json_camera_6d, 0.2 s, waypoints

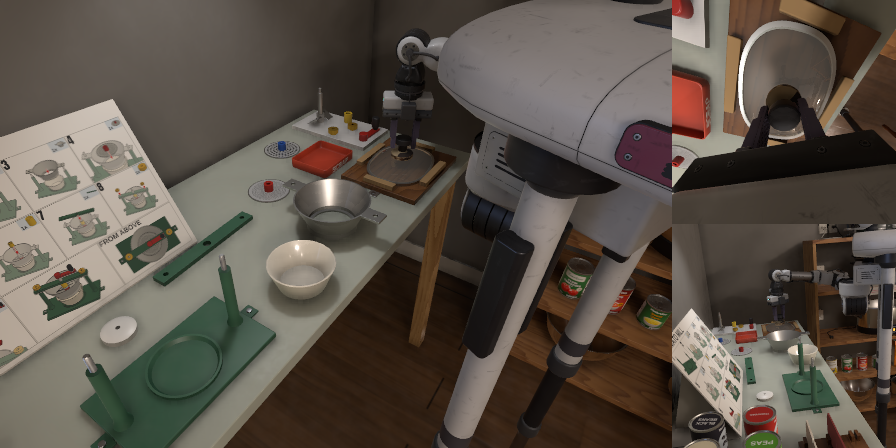R 164 -199 1057, 0 79 61, 100 4 -4, 38. Base. Camera 1360, 1 -79 -61
{"arm": {"position": [0.164, -0.199, 1.057], "rotation": [0.057, -0.608, 0.792, 0.998, 0.038, -0.043], "gripper": 0.038}, "base": [0.000, 0.000, 0.000]}

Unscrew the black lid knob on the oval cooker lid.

{"arm": {"position": [0.165, -0.199, 1.057], "rotation": [-0.695, -0.441, 0.567, 0.719, -0.420, 0.554], "gripper": 0.028}, "base": [0.000, 0.000, 0.000]}
